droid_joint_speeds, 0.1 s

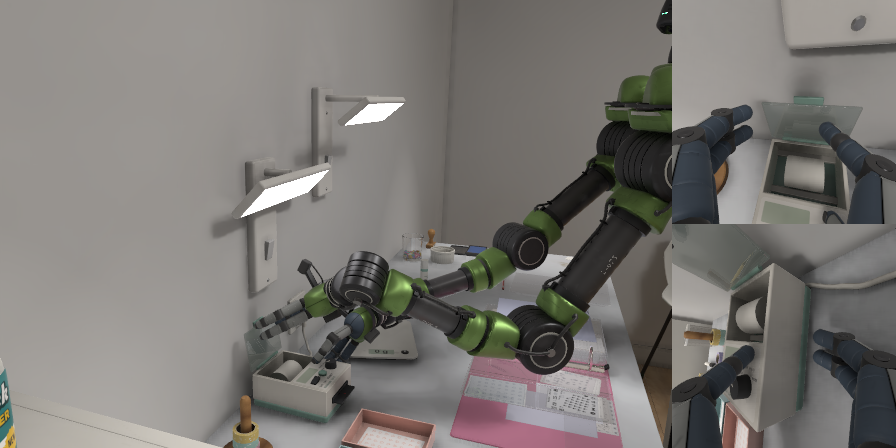R joints -36 45 32 108 -39 42, 676 343 793, 49 66 -57, 14 -71 -69, 59, tips 0 -39 145, 12 37 146, -12 37 146. L joints 27 26 91 49 -83 50, 742 429 903, 84 18 -51, 9 -97 -21, 68, tips 0 45 145, 12 -40 147, -12 -40 147. Torso joints 485. Camera 268 1315 1338, 35 -91 -23, -93 -36 1

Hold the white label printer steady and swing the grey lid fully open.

[0.00, 0.00, -0.01, 0.00, 0.00, 0.00, 0.65, 0.000, 0.000, 0.000, 0.000, 0.000, 0.000, 0.000, 0.000, 0.000, 0.11, 0.04, -0.12, 0.36, -0.40, 0.25, 0.47, 0.000, -0.015, 0.000, 0.000, 0.000, 0.000, 0.000, 0.000, 0.000, 0.000]
